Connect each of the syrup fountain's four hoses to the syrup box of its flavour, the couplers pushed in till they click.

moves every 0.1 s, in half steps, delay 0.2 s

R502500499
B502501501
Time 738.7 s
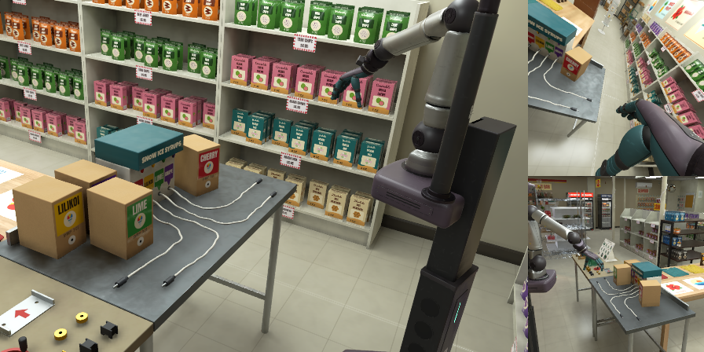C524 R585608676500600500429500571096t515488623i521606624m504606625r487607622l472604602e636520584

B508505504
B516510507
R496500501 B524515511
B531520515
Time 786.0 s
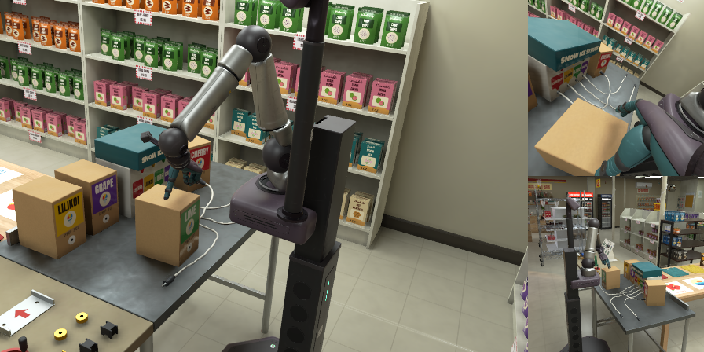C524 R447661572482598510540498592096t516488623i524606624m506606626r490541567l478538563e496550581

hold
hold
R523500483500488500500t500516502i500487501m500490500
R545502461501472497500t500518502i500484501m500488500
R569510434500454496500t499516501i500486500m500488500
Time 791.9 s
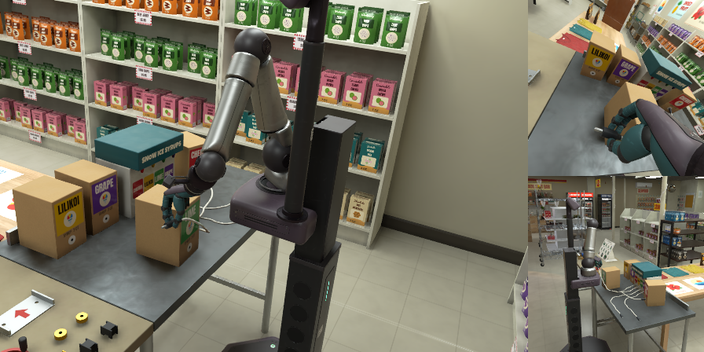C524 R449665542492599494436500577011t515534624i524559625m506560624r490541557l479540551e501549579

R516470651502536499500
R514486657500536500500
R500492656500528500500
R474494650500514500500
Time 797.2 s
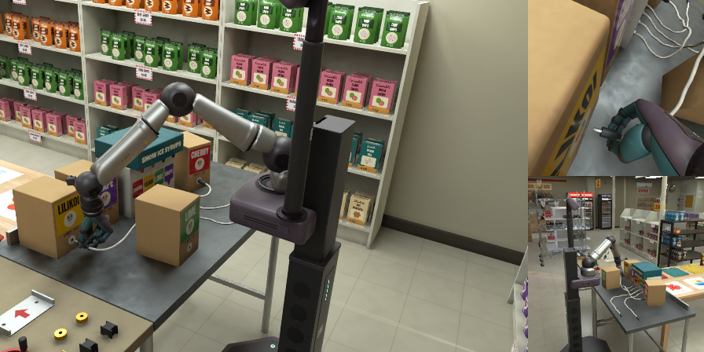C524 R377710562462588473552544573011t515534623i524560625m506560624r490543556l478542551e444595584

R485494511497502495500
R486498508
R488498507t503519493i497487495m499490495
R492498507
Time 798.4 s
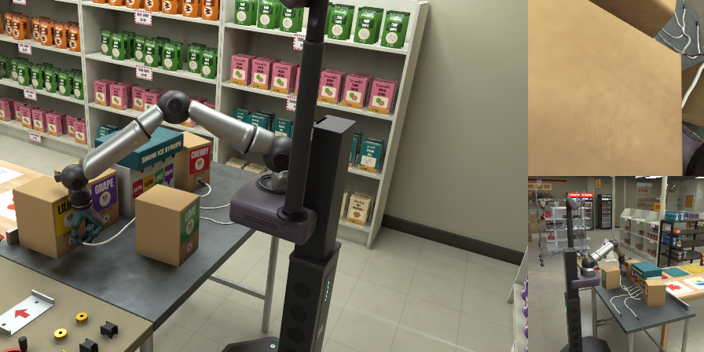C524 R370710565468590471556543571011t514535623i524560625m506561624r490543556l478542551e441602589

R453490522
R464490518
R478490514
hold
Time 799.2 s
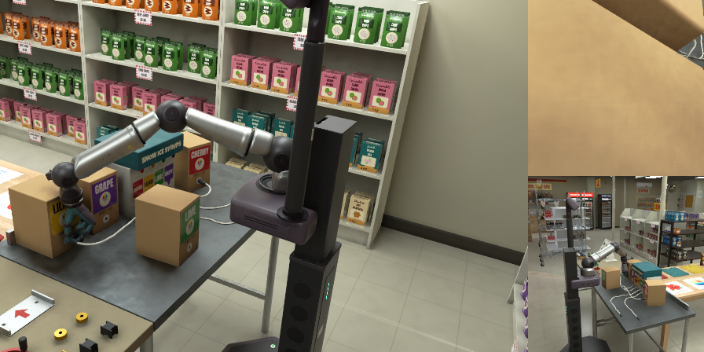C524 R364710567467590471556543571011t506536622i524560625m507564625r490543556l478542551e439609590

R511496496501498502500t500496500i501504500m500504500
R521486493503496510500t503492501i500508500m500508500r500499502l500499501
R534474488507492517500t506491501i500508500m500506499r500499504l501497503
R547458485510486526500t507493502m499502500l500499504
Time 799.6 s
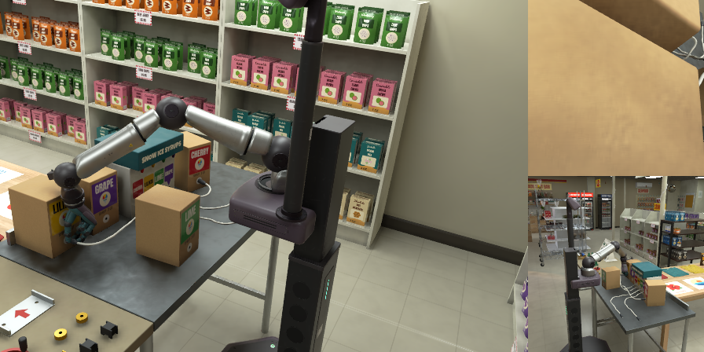C524 R365709567465589471554544572021t507531622i525565625m507568626r490542556l478542551e440606591

R553454484513484532500i499502500r500499506l500499503
R550460486511486528500t503499501l501499505
R538470490509490520500m500499500r500499505
R520482495r500500502l501500504
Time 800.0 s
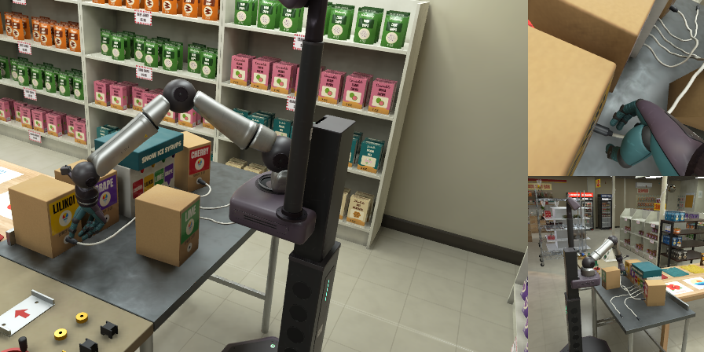C524 R373702564453584474540547579031t514524624i524570625m506570626r490541563l478539556e447590588

Rt501500500r500500502l500500502
hold
hold
R506468499499506498500
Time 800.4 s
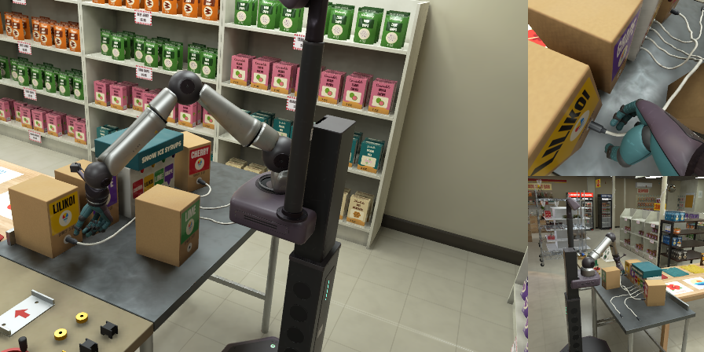C524 R375700563450582475536547581031t515524624i524570625m506570625r490541566l479539559e449586586

R509436500498512497500
R518398511497522495500e536450512
R531378526497530490500e546440518
R552380549496536489500
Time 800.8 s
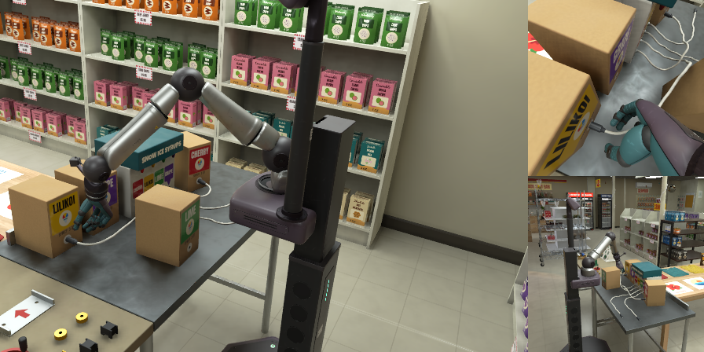C524 R376691564449583477542547578031t515524624i524570625m506570625r490541566l479539560e453581588

R572396572495538487500
R588424595497536486500
R596446607497534486500
R600462614498532488500
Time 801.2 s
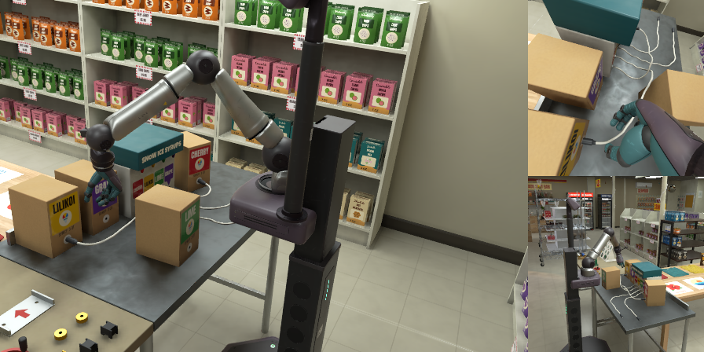C524 R387672575451586486561545565031t515524624i524570625m506570625r490541566l479539560e464569594

R601468615496532489500e576450538
R602472617496532489500e577454531
R604474616496532489500
R604478616498532488500
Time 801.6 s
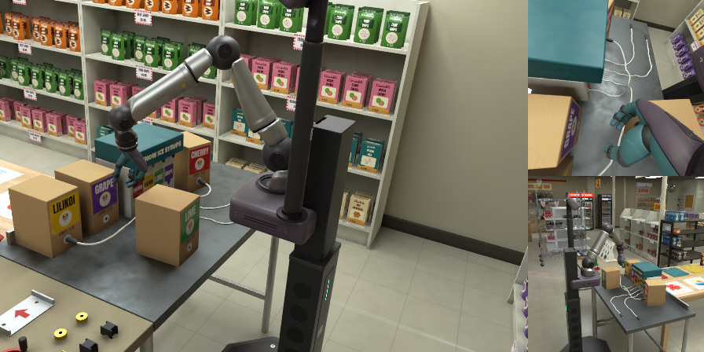C524 R405666596456589493576542550031t515524624i524570625m506570625r490541566l479539560e478559602

R602482617498532488500
R602486617498532488500
R601490615496532489500
R602492617496532489500
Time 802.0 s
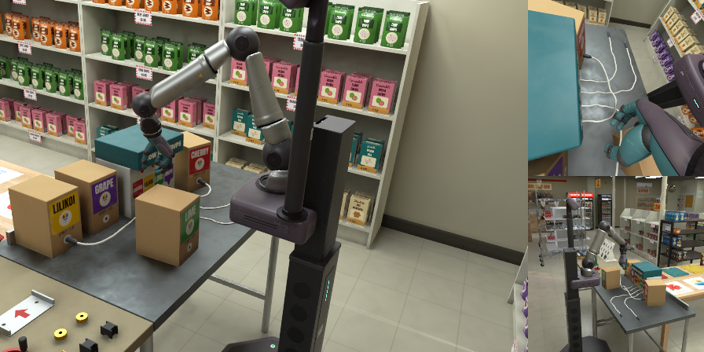C524 R423663617461592500587536534031t515524624i524570625m506570625r490541566l479539560e491554606

R602496617496532489500
R602498617498532488500
R602500617498532488500
R602500617498532488500
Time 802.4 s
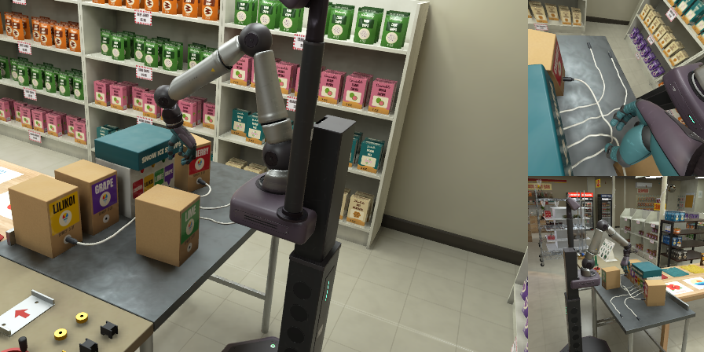C524 R441662638468595504594531514031t515524624i524570625m506570625r490541566l479539560e498551609

R602504617498532488500
R599512616498532488500
R599522616499532489500
R598532615498532488500e486524556
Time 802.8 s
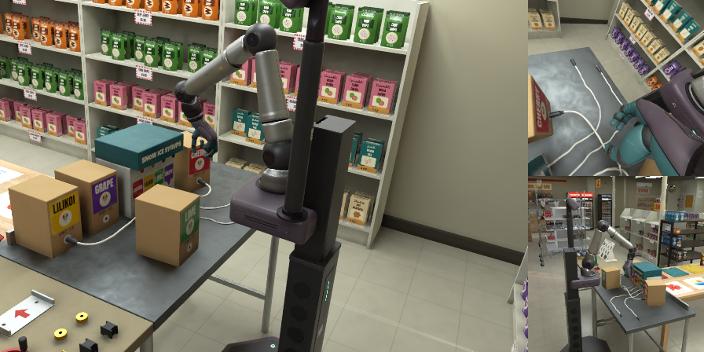C524 R459663659477597508597524495031t515524624i524570625m506570625r490541566l479539560e501552615

R597540613499532489500e485532568
R594550608498532488500e494542588
R593558606498532488500e513552605
R591568605497532490500e529564617
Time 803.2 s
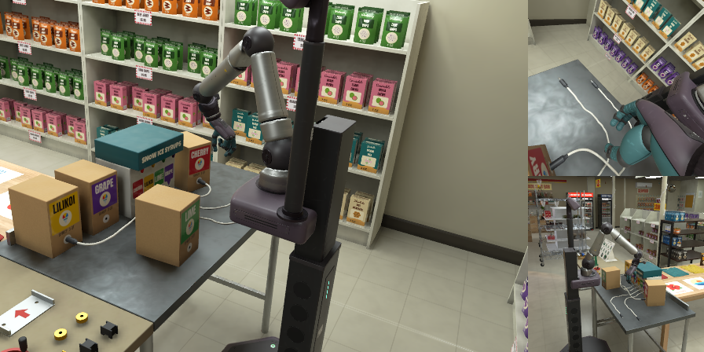C524 R476670680486598510595517475031t515524624i524570625m506570625r490541566l479539560e499558627

R590574603497532490500e532574615
R588576600499532489500e536584613
R585578599499532489500e533594605
R584578597499530489500e539602599
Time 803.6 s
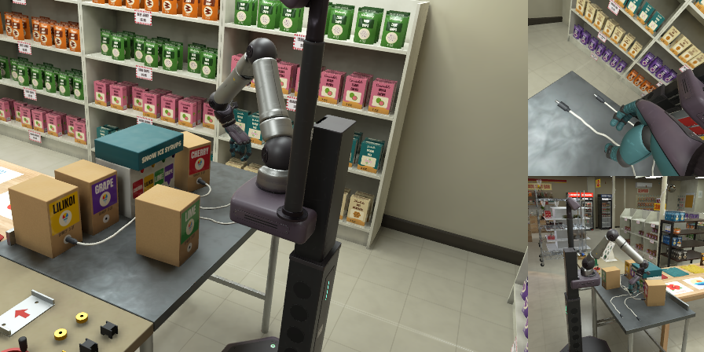C524 R492683699494599509589509456031t515524624i524570625m506570625r490541566l479539560e504570648

R579582593499530489500e531610588
R563588572499526489500e529612577
R542594547500522491500e522608563
R522584522500516496500
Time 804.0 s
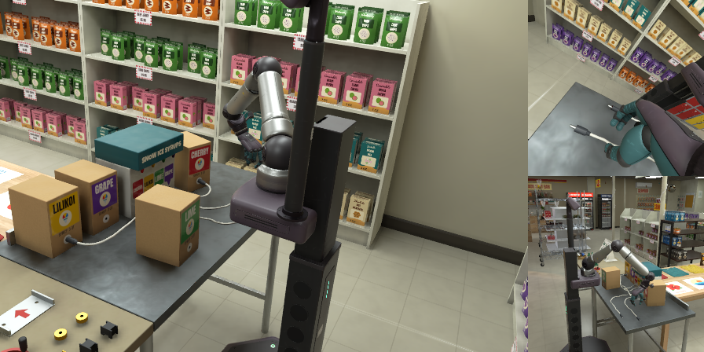C524 R507698716503600508580502440031t515524624i524570625m506570625r490541566l479539560e510590664

R509564509501510497500
R502536499
hold
hold
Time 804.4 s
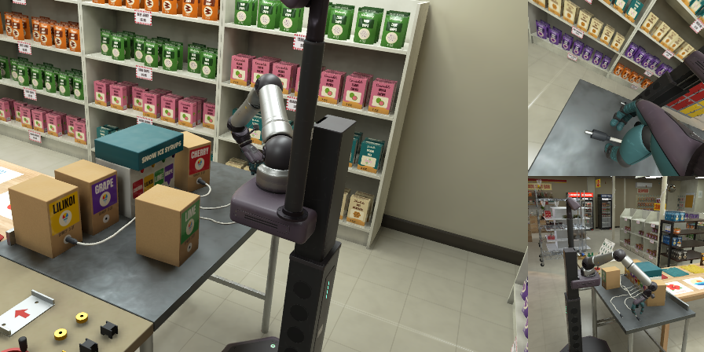C524 R510710719506600507575500434031t515524624i524570625m506570625r490541566l479539560e512602671

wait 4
R498498497
hold
hold
hold
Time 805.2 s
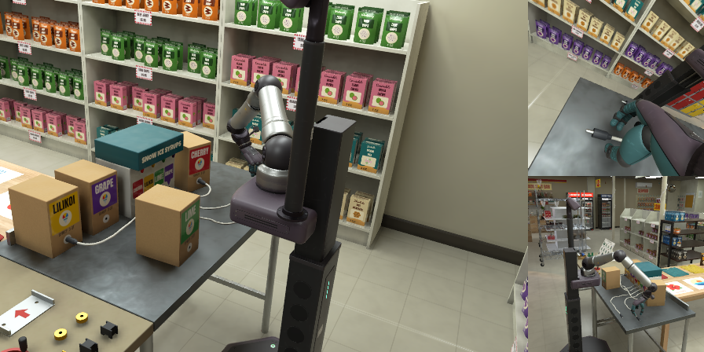C524 R509711719506600507575500434031t515524624i524570625m506570625r490541566l479539560e512602671

R510514501
R518530508
R518538508
R510532506
R504520500
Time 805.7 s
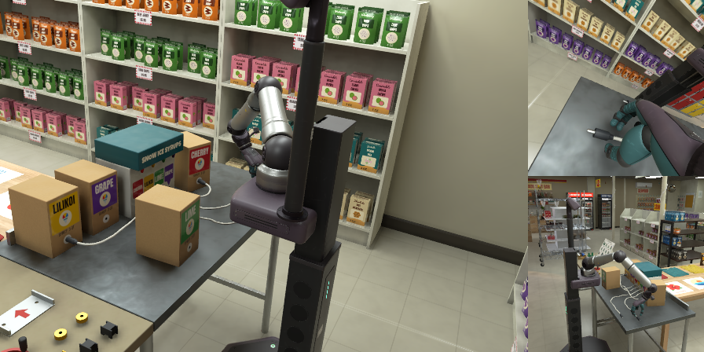C524 R510713719506600507575500434031t515524624i524570625m506570625r490541566l479539560e512604671

hold
R501504497
hold
Rm500501501
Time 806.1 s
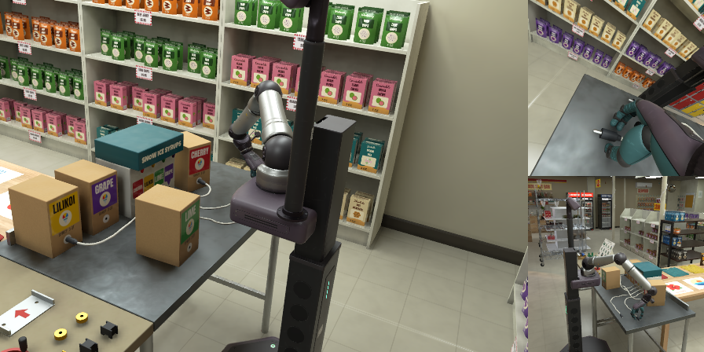C524 R512717720506600507575500434031t515524624i524570625m506569625r490541566l479539560e512608673

Rt500505500i500496500m500497501
hold
Rt500505500m500496501
Rt500504500i500496500m500496500
Rt500504500m500496500
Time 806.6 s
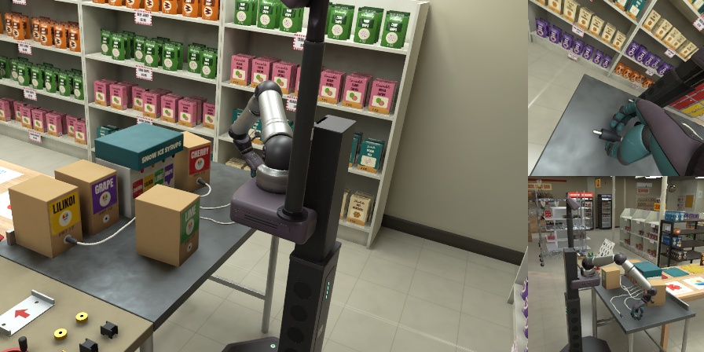C524 R512717720506600507575500434023t515528624i524566625m506567625r490541566l479539560e512608673

Rt500504500i500496500m500496500
Rt500504500i500496500
Rt500505500i500496500m500497501
Rt500501500i500498500m500499501
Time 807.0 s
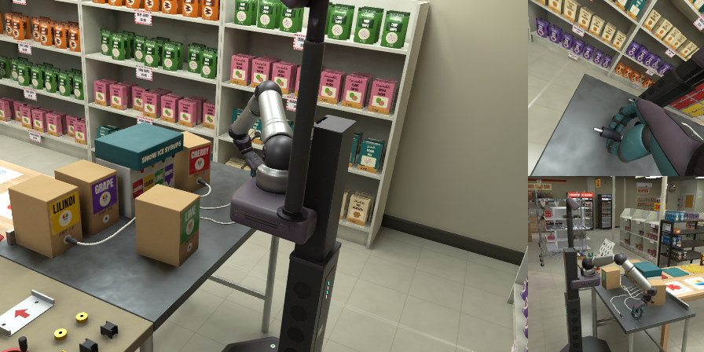C524 R512717720506600507575500434016t515532625i524562625m506562625r490541566l479539560e512608673

Rt501509497i499497499m500498499r500500499l500500499
Rt502518493i499493497m500494497r500500497l501500497
Rt502525490i498490496m499491496
R501496497t502522491i498489496r500500497l501501497
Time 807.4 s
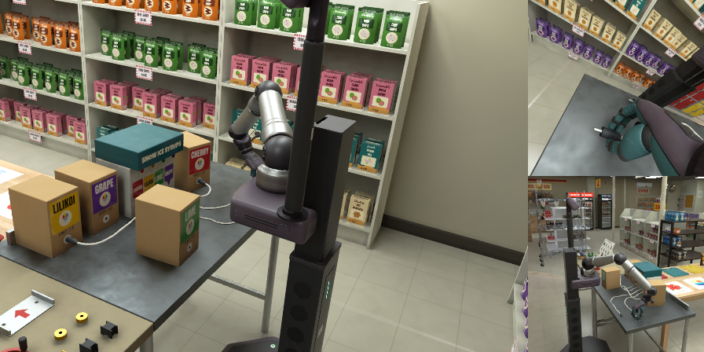C524 R512717720506600507575500434013t516534624i524561625m506562624r490541565l479539558e512608673

R497472495502498499500t502521492i498488496m499490496r500500497l501500497
R495440487500494500500l500500498
R482410460500482500500t501514495i499491497m500493497r500500497l500500498
R466398427500468500500l500500498
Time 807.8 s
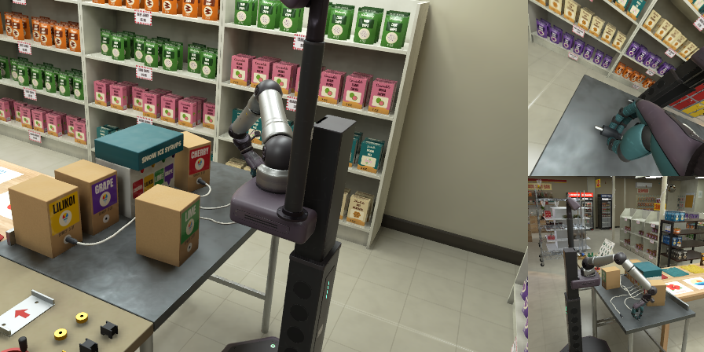C524 R511714719506600507576500435011t515535624i524561625m506561624r490540561l479539555e512604671

R448410394500452500500t501515495r500501497l500501498
R439430374500442500500t502518494i498490497m500492497l500501498
R433446363500436500500t502520492i498489496m500491496r500501498
R431454360500436500500t502521492i498488496m500490496l500501499
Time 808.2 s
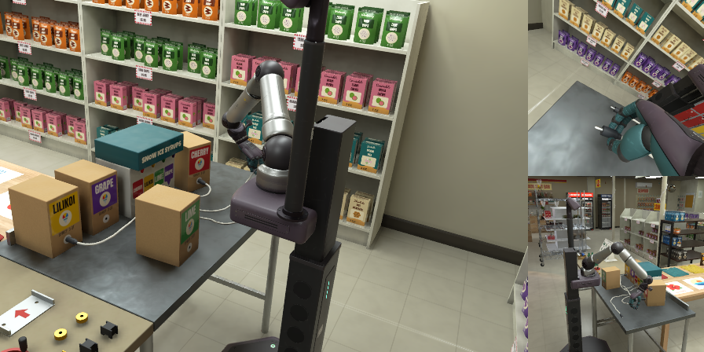C524 R503698704504600509590501457012t515535624i524561625m506561624r490541558l479540552e510583660

R431456360500434500500m499490496r499501498
R431456360499436498500l500501499
R428456364499436498500
R421458367497438499500
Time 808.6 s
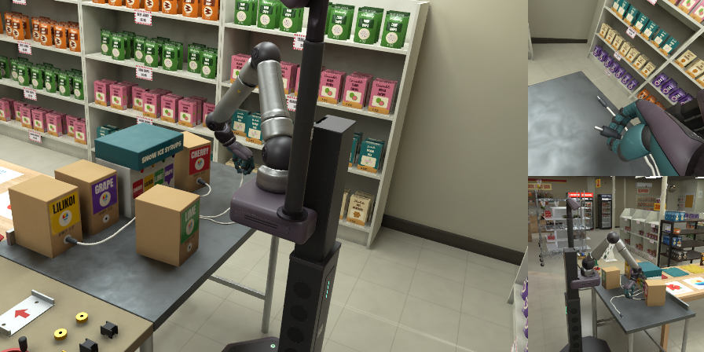C524 R490690679500599510600500496011t515535624i523561625m506561624r490542556l478541551e505567644

R413462372498442501500
R406464376498446501500
R396468384500448500500
R391470391500450500500
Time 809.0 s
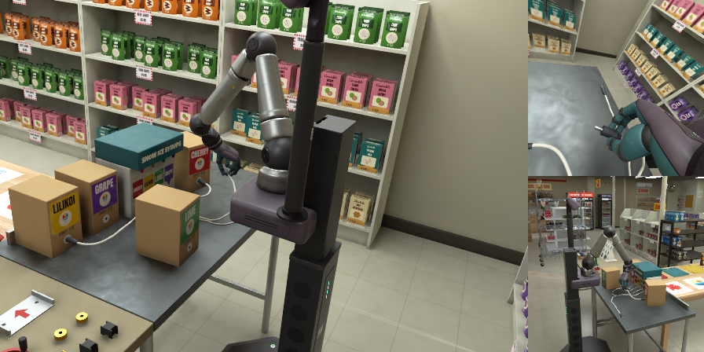C524 R475683656497600509594500533011t515535624i523561625m506561624r490542556l478541551e501559631

R385472397500454500500t501517494i499490497m500492497r500501500
R382472399498456501500t501515495i499491497m500493497
R378474401498458501500t501514495
R376476402498460501500m500493497
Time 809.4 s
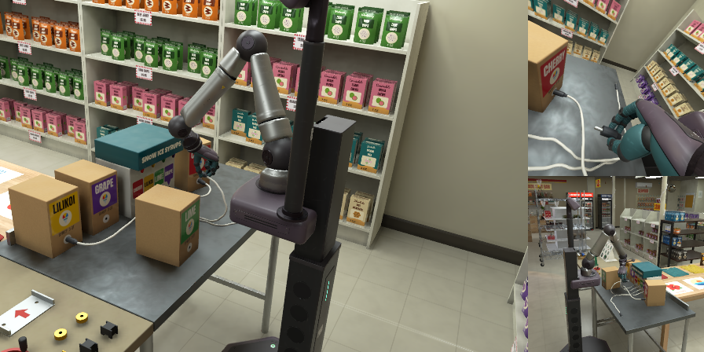C524 R457678639495599509582499557012t515535624i524561625m506561625r490542556l478541551e494559626

R375484407498466501500i498492497
R371492412498476501500
R367502418t502517494i498491497m499492497
R366512419501494502500t502515495i499492497m499493497
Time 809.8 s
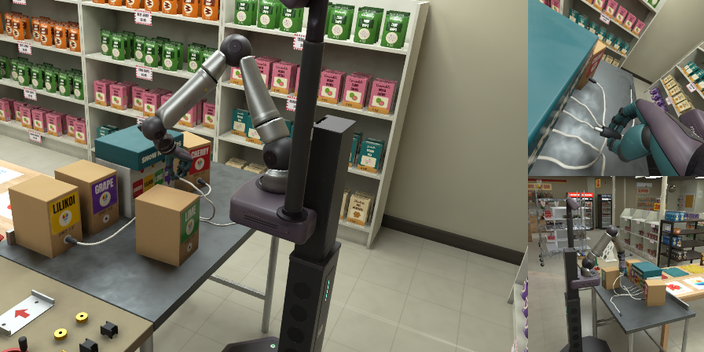C524 R431674620493600506566500575012t515534624i523561625m507561624r490543556l478541551e478565621

R374520410t502517494i499491497
R388530402499498503500t502520493i499490497m500491496
R412550416496498509500t503522492i498489496m500490495
R435574440492498518500
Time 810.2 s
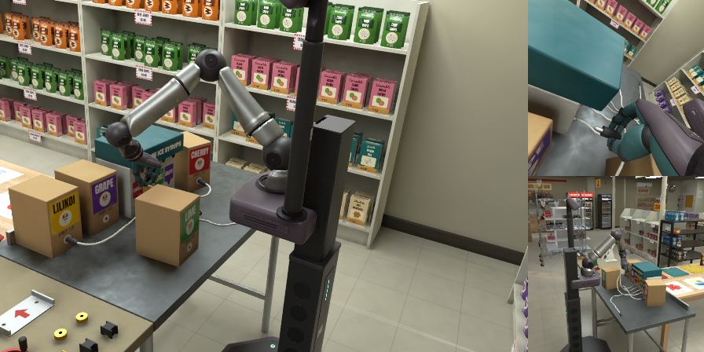C524 R410677607493600506564499577012t515534624i524560625m506561624r490543556l478541551e464575617

R458592473490498526500
R474602494488498532500
R482606508487498535500
R484604509486496533500
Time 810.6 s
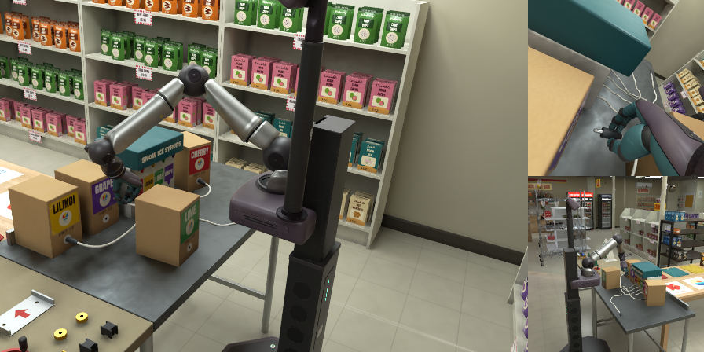C524 R397693596480598501562512578011t514534624i523560625m507561624r490543556l478541551e452588612

R486588508489498529500
R491566505491498521500
R497538504493498513500
hold
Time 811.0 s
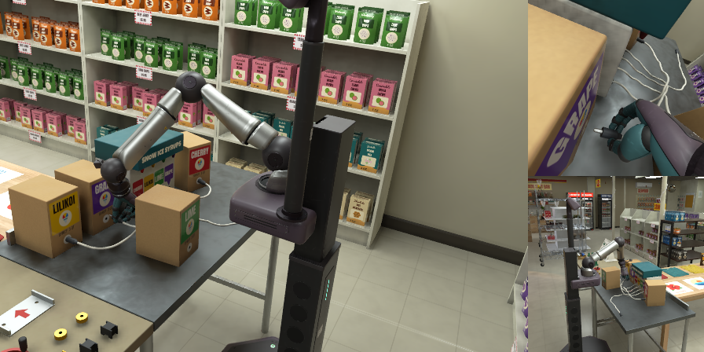C524 R393709597463593494557528577011t514534624i523560625m507561624r490543556l478541551e449594615

R504502503499500503500
R503498501
Rt505522491
hold
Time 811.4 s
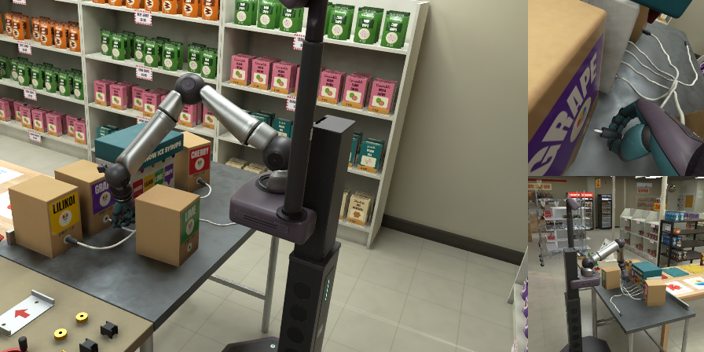C524 R393711598461592493556530577011t514534624i523560625m507561624r490543556l478541551e449594616

hold
R504498503
R503498505
hold
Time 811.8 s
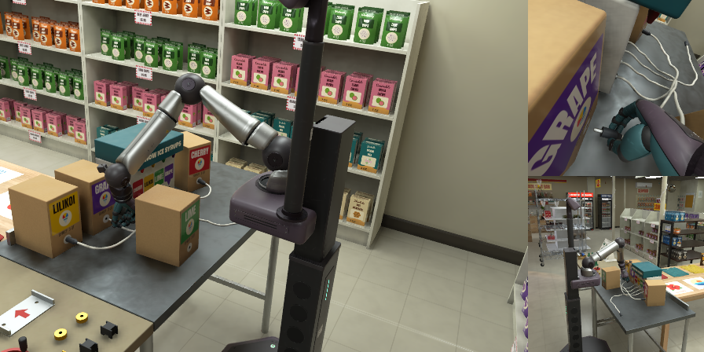C524 R393711598461592493556530577011t514534624i523560625m507561624r490543556l478541551e449594616

hold
hold
R500496500494504490500
R498492501488506479500
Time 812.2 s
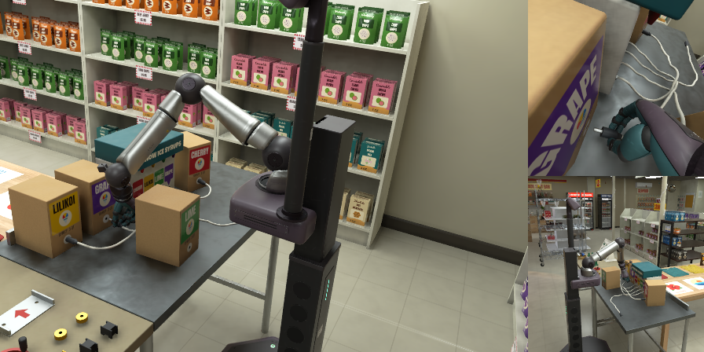C524 R393711598461592493556530577011t514534624i523560625m507561624r490543556l478541551e449594616

R495490503484506472500
R490488503483506470500t505515496i499493498m499493498
R488492507488504479500
R483496510
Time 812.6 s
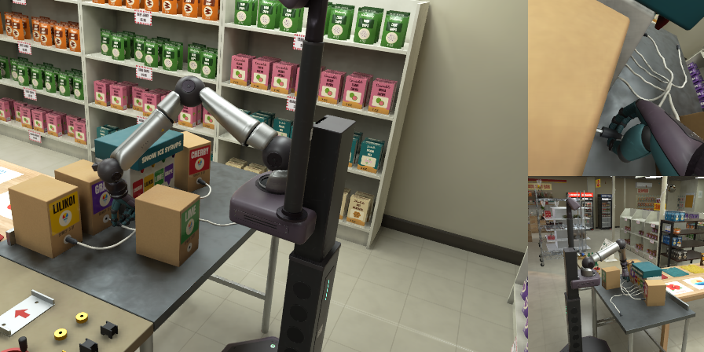C524 R392710598474596487563527573012t515534624i523560625m506561624r490543556l478541551e448598619

R484498511m500494497
R485496511t503517494i499492497m500493497
R492498507t503516494m500494497
R497498504t504518493i499491497m499493497
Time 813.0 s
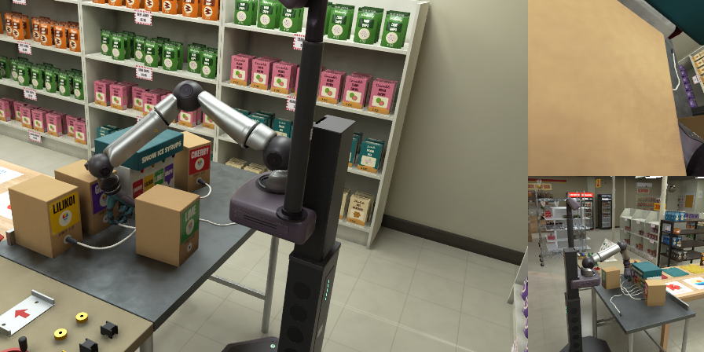C524 R389710600479597485565526572012t515534625i524560625m506561624r490543556l478541551e447601620

R499498503t505520492m499491496
Rt505522491i498489496m499490496
hold
R499498503t505524490i498488495m500489495
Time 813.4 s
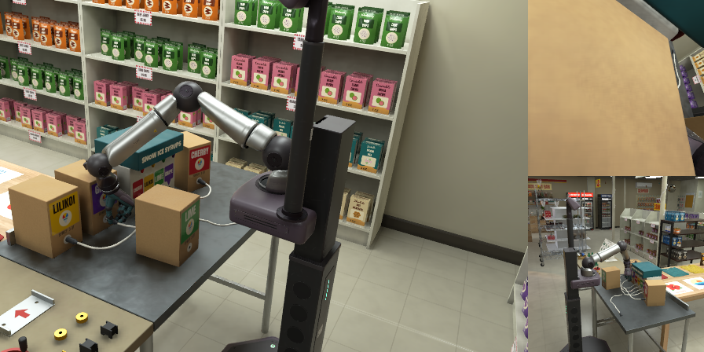C524 R389710600479597485565526572012t515534624i524560625m506561624r490543556l478541551e447602620

R488496507t506526489i498487495m500488495
R475496512500500504500
R468494516502500508500t506526489i497486495m499488494
R466494517
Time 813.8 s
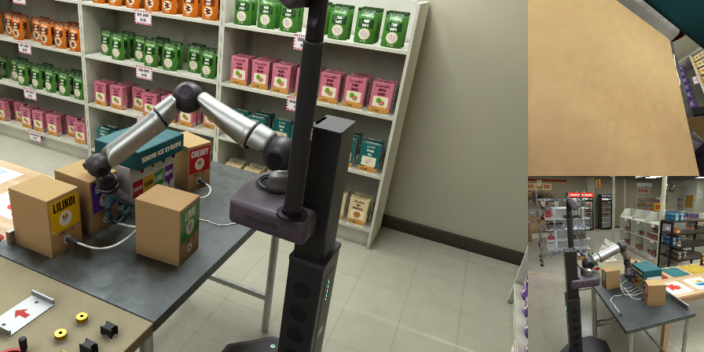C524 R387709600479597485565526572011t515535624i524560625m506561624r490543556l478541551e447603619

R461492520505502509500m500487494
R459494521505502509500t505526489i498486495m501487495
R464494518
hold
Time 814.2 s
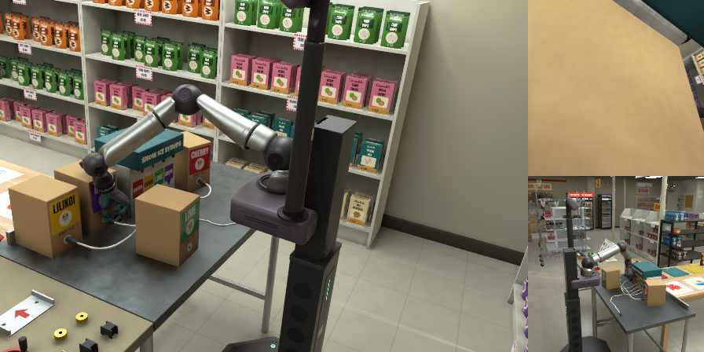C524 R383710602477596486564526572011t511537623i523561625m505564625r490543556l478541551e446605618

hold
hold
R476492514
R469492518
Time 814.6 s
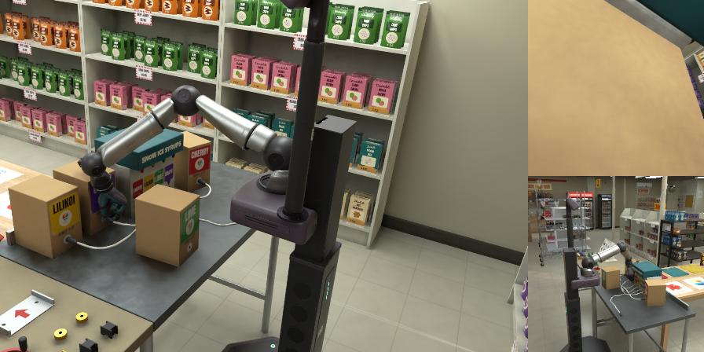C524 R382710603475596487564526572010t506538622i523562625m507565626r490543556l478541551e445605618

R467492519
hold
hold
hold
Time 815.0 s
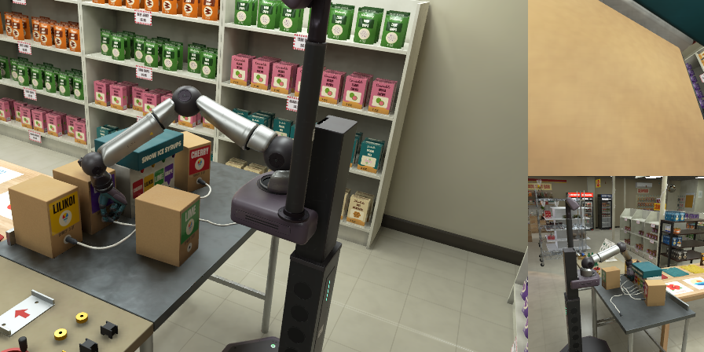C524 R381710604473596488564527572010t504540621i523562625m507566626r490543556l478541551e445605618

hold
R492496502t510516494i499488496m499487495
R508498498t504506499i500496499m500495499
R511498496t500499500i500501500m500501500
R513496495497498499500t500497500i499503500m500503500
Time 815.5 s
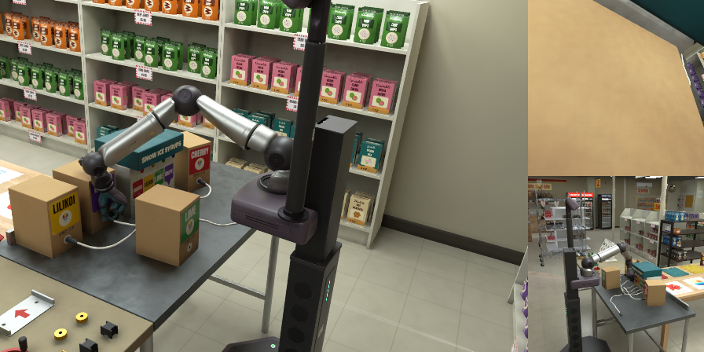C524 R381710604472595488564527572010t504540621i523563625m507566626r490543556l478541551e446604619

R520486491501494506500t500496500i499505500m500505500
R534474488506488515500t505487502i500508500m499507499r500498504l500499504
R549460484511480524500t508488502i501508499m499505498r500499504l500499503
R555454483514476529500t508491502i501502500m499501499r500498507l501498506
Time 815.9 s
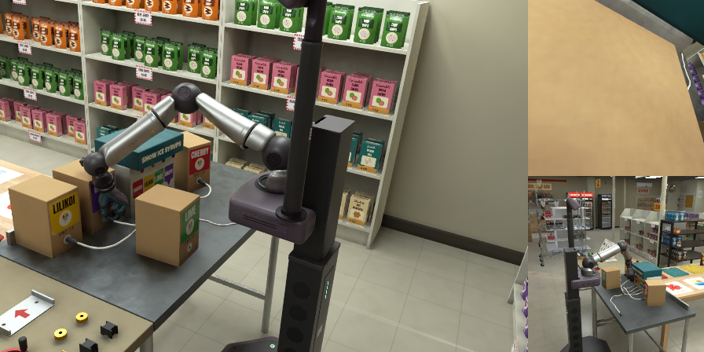C524 R383709603471595488561528574019t504536622i523567626m507571627r490543556l478541551e448599619

R549458484512480525500t506496501i501498500m500496500l500500503
R537470488509486520500r500499505l500500503e528444480
R521484493m500497500r500500502l500500502
R510492497502496503500t501500500r500500502
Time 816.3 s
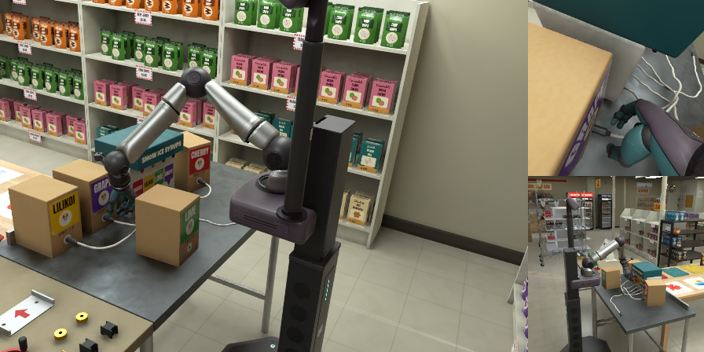C524 R391701600457590490547531583032t513524624i524571625m506572626r490540563l478540557e455586617

hold
Rl501500501
hold
R503494501
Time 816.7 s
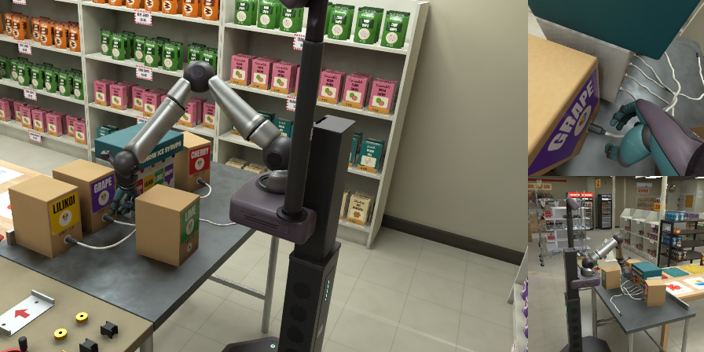C524 R392700600455589491544531584031t515524624i524570625m506570625r490540566l478540559e456584616

R503474498503506489500
R504446495506512478500
R507412492512520464500
R516388491513526454500l500499501
R540382503511526450500
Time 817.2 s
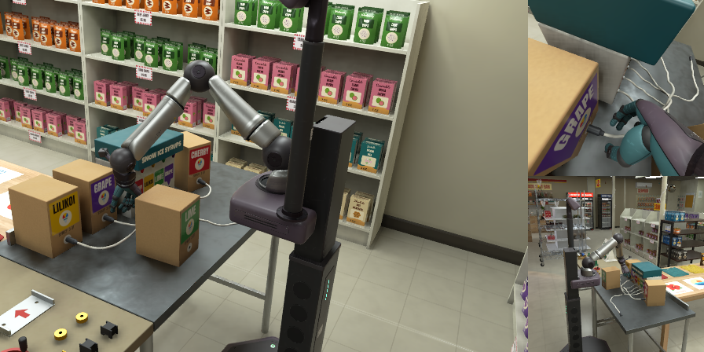C524 R393694600462592495550525583031t515524624i524570625m506570625r490540566l479540559e456583614

R567390522510524456500
R599420546507518471500
R620452564503516485500
R637480570502522495500
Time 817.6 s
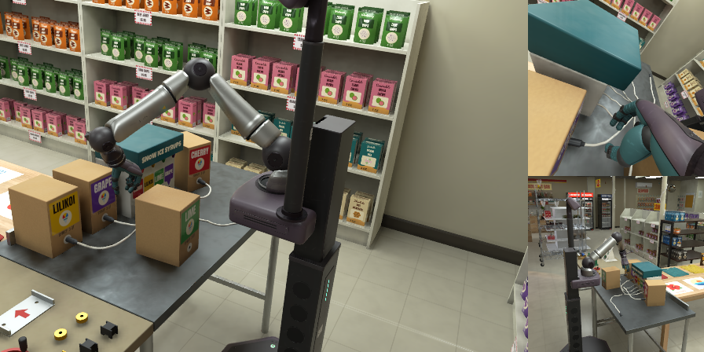C524 R401675601489599505566504575031t515524624i524570625m506570625r490540566l479539560e459578613

R642496565499530498500
R643506562500538500500
R642512565500542500500
R636516575501546497500
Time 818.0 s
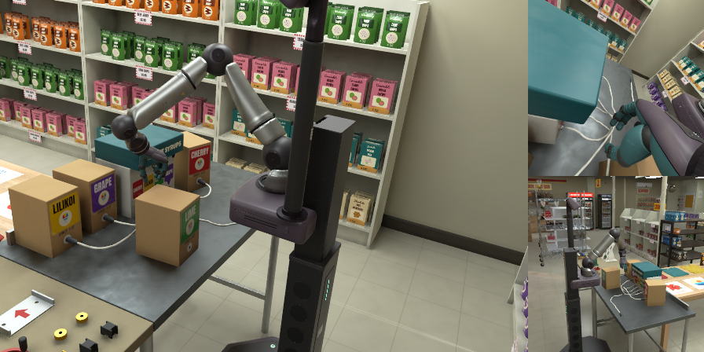C524 R422671612493600507574501567031t515524624i524570625m506570625r490540566l479539560e471569618

R627520585499550498500
R616526598499554498500
R606528608500554500500
R598532615500554500500
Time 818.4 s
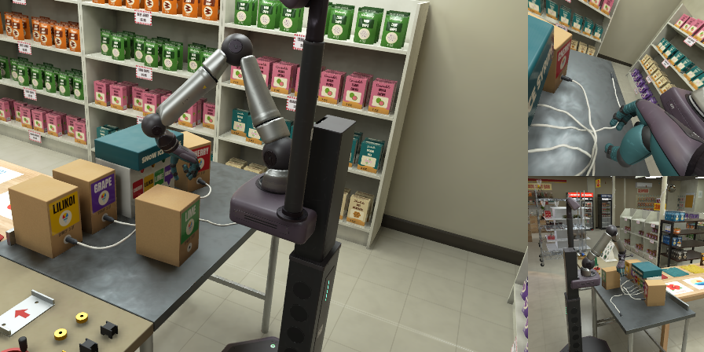C524 R446674624495600509590500544031t515524624i524570625m506570625r490540566l479539560e485562623

R593532618500556500500
R591534619500556500500
R591534621500556500500
R589534622502554499500
